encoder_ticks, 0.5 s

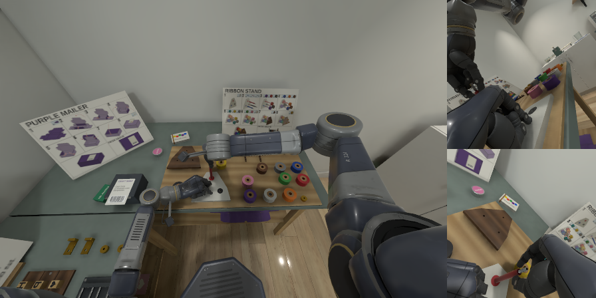R joints 21 86 -99 100 48 -73 80, 501 -14 139, 0 -1 -100, 99 13 0, 7, tips 14 31 124, 16 62 126, 7 44 65, -10 42 58, -22 41 52. L joints 60 10 -68 84 87 -67 -87, 430 0 30, 18 -63 -76, -21 73 -65, 0, tips 21 -44 80, 25 -45 124, 6 -44 75, -10 -40 66, -23 -38 59. Torso joints 581. Base. Camera 110 -13 642, 67 -10 -73, -15 -99 0
2292,3032,925,3183,2595,1219,2956,7,14,31,124,16,62,126,7,44,65,-10,42,58,-22,41,52,2734,2160,1274,3004,3037,1283,1055,0,21,-44,80,25,-45,124,6,-44,75,-10,-40,66,-23,-38,59,581,0,0,2048

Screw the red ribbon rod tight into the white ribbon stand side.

2410,3047,922,3111,2959,1537,2180,6,15,31,124,16,62,126,6,42,72,-10,41,64,-21,40,58,2728,2165,1272,2994,3032,1286,1053,0,21,-44,80,19,-37,120,6,-44,75,-10,-41,66,-23,-38,59,578,0,0,2048
